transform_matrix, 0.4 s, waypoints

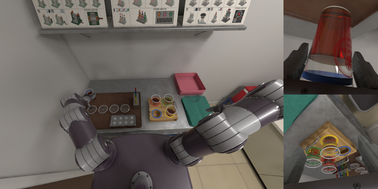R 263 -470 308, 18 31 -93, -85 53 1, 94. L 610 511 117, 77 18 -61, -22 98 1, 78. Base. Camera 18 -2 929, 59 -2 -81, -4 -100 0
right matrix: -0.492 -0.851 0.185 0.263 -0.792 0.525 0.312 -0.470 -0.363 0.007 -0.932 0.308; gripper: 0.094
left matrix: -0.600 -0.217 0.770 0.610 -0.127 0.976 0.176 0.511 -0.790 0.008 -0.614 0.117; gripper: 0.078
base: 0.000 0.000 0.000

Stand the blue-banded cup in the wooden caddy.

right matrix: -0.491 -0.851 0.186 0.262 -0.791 0.525 0.314 -0.470 -0.364 0.007 -0.931 0.308
left matrix: -0.613 -0.085 0.785 0.522 -0.049 0.996 0.069 0.450 -0.788 0.004 -0.615 0.168; gripper: 0.073
